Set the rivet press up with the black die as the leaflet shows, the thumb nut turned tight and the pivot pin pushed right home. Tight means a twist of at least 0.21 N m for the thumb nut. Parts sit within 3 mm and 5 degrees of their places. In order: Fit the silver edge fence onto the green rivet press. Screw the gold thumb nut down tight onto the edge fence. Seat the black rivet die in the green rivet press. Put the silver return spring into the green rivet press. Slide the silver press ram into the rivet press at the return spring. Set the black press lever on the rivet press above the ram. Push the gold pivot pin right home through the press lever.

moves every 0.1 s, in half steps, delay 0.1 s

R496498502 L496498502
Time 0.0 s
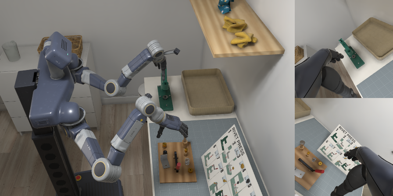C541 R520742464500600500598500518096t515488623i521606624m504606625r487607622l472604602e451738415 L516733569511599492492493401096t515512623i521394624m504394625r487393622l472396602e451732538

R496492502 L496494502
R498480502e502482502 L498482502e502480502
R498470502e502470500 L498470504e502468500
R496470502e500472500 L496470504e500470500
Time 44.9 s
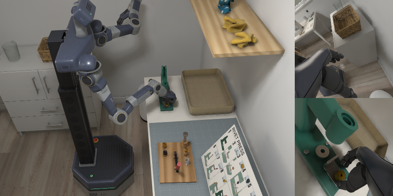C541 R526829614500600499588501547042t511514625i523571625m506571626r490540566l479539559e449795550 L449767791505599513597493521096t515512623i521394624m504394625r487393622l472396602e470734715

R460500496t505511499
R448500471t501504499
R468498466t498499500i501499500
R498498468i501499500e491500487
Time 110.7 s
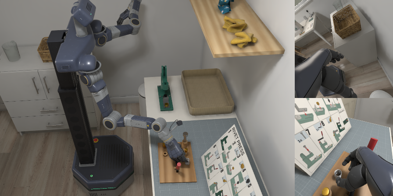C541 R543823492552585510518500402022t515521624i515572625m506543574r490540566l479539560e440797542 L449767792505599513597493521096t515512623i521394624m504394625r487393622l472396602e470734715

R508530500
R508528500
R506524502
R502512500
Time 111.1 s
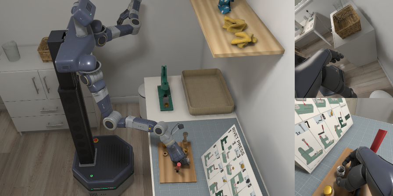C541 R545830492552585510518500402022t515521624i515572625m506543574r490540566l479539560e440797542 L449767792505599513597493521096t515512623i521394624m504394625r487393622l472396602e470735715

R498504500
hold
hold
Rt500504500i500496500
Rt500505500i500495500
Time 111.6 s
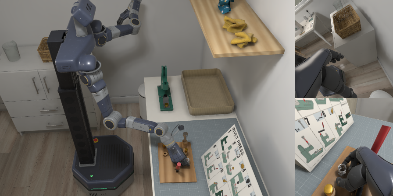C541 R546831492552585510518500402021t515522624i515572625m506543574r490540566l479539560e440797542 L449767792505599513597493521096t515512623i521394624m504394625r487393622l472396602e470734715

Rt500505500i500495500
Rt500504500i500495500
Rt500504500i500495500
Rt500504500i500494500
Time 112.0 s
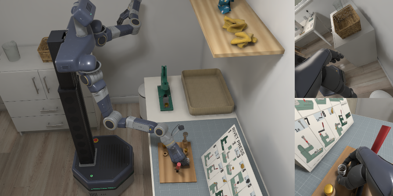C541 R546831492552585510518500402012t515528624i515565626m506543574r490540566l479539560e440797542 L449767792505599513597493521096t515512623i521394624m504394625r487393622l472396602e470735715

Rt500504500i500494500
Rt500503499i500496499
Rt501507498i501492497m500500498r500500498l500500498
Rt501510497i502490496m500500497r500500497
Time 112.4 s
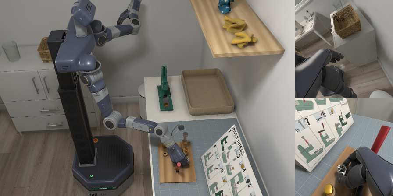C541 R546831492552585510518500402010t515528624i515563626m506543574r490540566l479539559e440797542 L449767792505599513597493521096t515512623i521394624m504394625r487393622l472396602e470735715

Rm500500497r500500497l501500497
Rt501512497m500500497r500500497
Rt501511497m500500497r500500497l501501498
Rm500500497r500500497l500500498
hold
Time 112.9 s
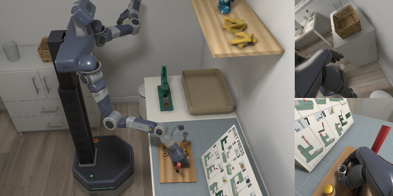C541 R546831492552585510518500402009t515529624i516563625m506544569r490540561l479540555e440797542 L449767792505599513597493521096t515512623i521394624m504394625r487393622l472396602e470735715

R498494498i501490498m500500497r500501497l500500498
R498476498
R498454500i501489497m500500497r500501497l500501498
R497430510494504500500
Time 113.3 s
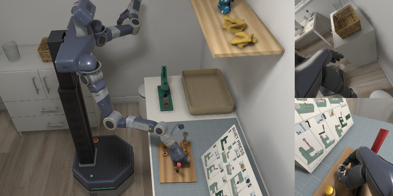C541 R546826492552585510518500402009t515530624i516563626m506544566r490541558l479540553e441796542 L449767792505599513597493521096t515512623i521394624m504394625r487393622l472396602e470735715

R497414522488508499500m500501498r500501498l500501498
R494408540480512501500
R495408556474516500500
R496416572472518500500m500501499r499502499
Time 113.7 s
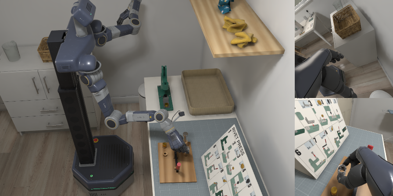C541 R545807500552585493510486401009t515529624i515563626m506545564r490542556l478541551e443796544 L449767792505599513597493521096t515512623i521394624m504394625r487393622l472396602e470735715

R497424582470520500500e527492514
R499434590470518500500
R500444594472514502500
R504456600476510503500
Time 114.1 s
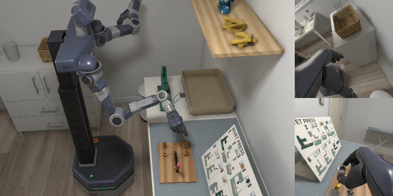C541 R544792518549581468497465407010t515529624i515563625m506546563r490543555l478541551e449795549 L449767792505599513597493521096t515512623i521394624m504394625r487393622l472396602e470735715

R508466603480506503500
R510476605486502503500
R512486605492498504500
R512492605496492504500
